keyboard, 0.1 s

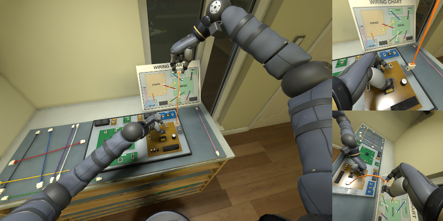R 55 257 487, 0 100 1, -100 0 9, 4, tips 14 34 124, 15 61 125, 6 45 63, -10 43 56, -22 41 51. L -14 526 388, 58 81 11, 19 0 -98, 18, tips 15 -24 124, 15 -69 125, 6 -44 74, -10 -40 66, -21 -39 60. Base. Camera 625, 0 71 70, 100 0 0

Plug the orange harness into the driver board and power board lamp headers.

R> x4 L> x1
